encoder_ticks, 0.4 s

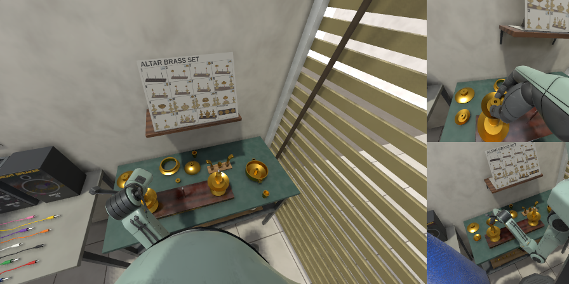R joints -38 4 135 -22 -97 64, 501 259 278, 22 45 -87, 89 -45 0, 9, tips 20 36 148, 21 75 150, 8 54 76, -13 52 67. Torso joints 721. Base. Head -12 46. Camera 109 -17 902, 67 -15 -72, -21 -98 0
1616,2096,3586,1798,945,2773,9,20,36,148,21,75,150,8,54,76,-13,52,67,721,0,0,2048,1908,2576

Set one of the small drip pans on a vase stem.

1616,2083,3577,1798,965,2781,0,21,51,144,24,59,145,8,54,76,-13,52,67,721,0,0,2048,1908,2576
